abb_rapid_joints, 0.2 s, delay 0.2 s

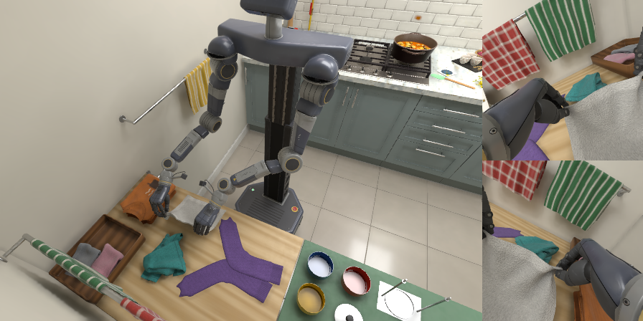R joints 36 23 -30 50 82 -28 -67, 623 -251 887, 38 28 -88, 90 8 42, 0, tips 15 38 125, 20 51 126, 4 53 126, -13 47 122, -28 48 109. L joints -14 30 -44 43 -54 -35 107, 607 -65 888, 44 -20 -88, -90 -9 -43, 0, tips 14 -40 125, 20 -53 126, 3 -49 127, -13 -47 122, -27 -49 109. Torso joints 762. Base. Camera 892 408 1899, -54 -38 -75, -52 85 -6
T_ROB_R: MoveAbsJ [35.7,23.2,-30.3,50.0,81.6,-28.1,-67.0], vmax, fine, tool0;
T_ROB_R: g_MoveTo 0.0;
T_ROB_R: Set_thumb [15.2,37.7,125.0];
T_ROB_R: Set_index [19.8,51.1,125.8];
T_ROB_R: Set_middle [4.0,53.0,126.2];
T_ROB_R: Set_ring [-12.9,46.5,121.7];
T_ROB_R: Set_little [-28.1,48.5,109.3];
T_ROB_L: MoveAbsJ [-14.3,30.2,-44.2,43.2,-53.9,-35.2,106.9], vmax, fine, tool0;
T_ROB_L: g_MoveTo 0.0;
T_ROB_L: Set_thumb [14.4,-39.5,125.2];
T_ROB_L: Set_index [19.6,-52.9,126.1];
T_ROB_L: Set_middle [2.7,-48.8,126.5];
T_ROB_L: Set_ring [-12.7,-47.2,121.8];
T_ROB_L: Set_little [-27.5,-48.9,109.4];
Set_torso [762.4];
Set_base [0.0,0.0,0.0];

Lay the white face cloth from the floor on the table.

T_ROB_R: MoveAbsJ [37.1,21.4,-30.1,52.0,81.0,-28.8,-67.5], vmax, fine, tool0;
T_ROB_R: Set_thumb [17.7,61.9,115.2];
T_ROB_R: Set_index [19.4,37.4,120.5];
T_ROB_R: Set_middle [4.6,45.4,122.5];
T_ROB_R: Set_little [-28.0,48.5,109.3];
T_ROB_L: MoveAbsJ [-13.7,28.5,-44.4,45.4,-54.3,-36.1,106.3], vmax, fine, tool0;
T_ROB_L: Set_thumb [17.1,-65.2,114.7];
T_ROB_L: Set_index [19.5,-38.5,120.2];
T_ROB_L: Set_middle [4.5,-40.3,121.8];
T_ROB_L: Set_ring [-12.7,-47.1,121.8];
T_ROB_L: Set_little [-27.5,-48.4,109.3];
